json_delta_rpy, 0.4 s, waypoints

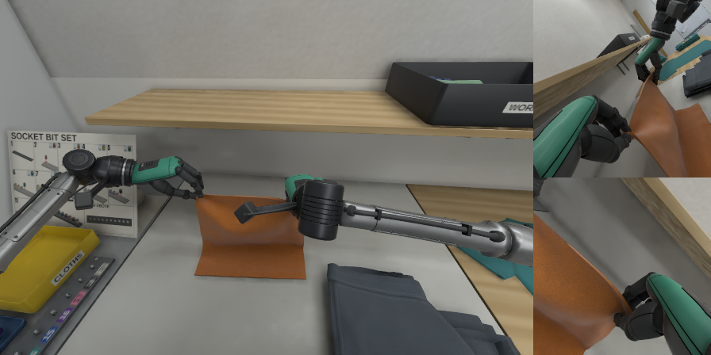R 511 3 964, 31 -3 -95, 94 18 30, 0, tips 15 43 123, 23 55 125, 4 54 125, -13 49 122, -28 51 110. L 518 244 980, 22 -52 -83, -33 76 -56, 0, tips 17 -45 122, 22 -57 125, 4 -53 124, -13 -50 122, -28 -53 109. Base. Head 8 28. Camera 147 13 1311, 81 12 -58, 14 -99 -2

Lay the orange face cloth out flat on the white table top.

{"right": {"position": {"x": 5.9, "y": -0.5, "z": -5.8}, "rotation": {"roll": -0.1, "pitch": 0.2, "yaw": 0.0}, "thumb": {"thumb_x": 3.2, "thumb_y": 19.6, "thumb_z": -9.1}, "index": {"index_x": -2.4, "index_y": -13.6, "index_z": -5.8}, "middle": {"middle_x": 0.5, "middle_y": -6.6, "middle_z": -3.0}, "ring": {"ring_x": 0.0, "ring_y": 0.5, "ring_z": 0.0}}, "left": {"position": {"x": 6.8, "y": 0.3, "z": -6.8}, "rotation": {"roll": 0.5, "pitch": -0.4, "yaw": 1.4}, "thumb": {"thumb_x": 0.4, "thumb_y": -15.8, "thumb_z": -8.0}, "index": {"index_x": -1.9, "index_y": 14.3, "index_z": -5.8}, "middle": {"middle_x": 0.6, "middle_y": 4.0, "middle_z": -1.8}, "ring": {"ring_x": 0.0, "ring_y": 0.1, "ring_z": 0.0}, "little": {"little_x": 0.1, "little_y": -0.4, "little_z": 0.0}}, "base": {"forward": 0.0, "left": 0.1, "turn_left": 0.0}}
